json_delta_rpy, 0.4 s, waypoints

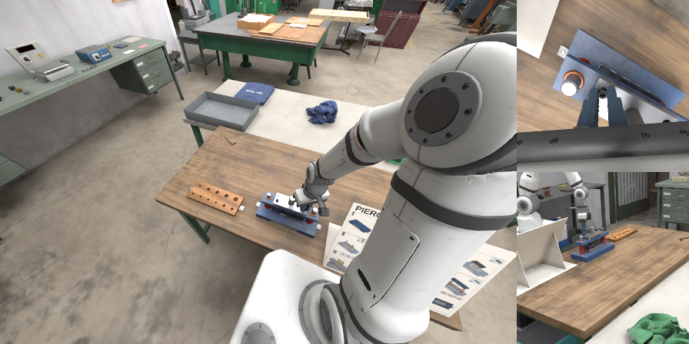R 350 147 143, -1 0 -100, -61 79 0, 10. Base. Camera -8 182 766, 56 26 -78, 42 -91 0

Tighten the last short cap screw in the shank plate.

{"arm": {"position": {"x": 0.0, "y": 0.1, "z": -0.2}, "grip": 0.19}, "base": {"forward": 0.1, "left": 0.0, "turn_left": 0.0}}
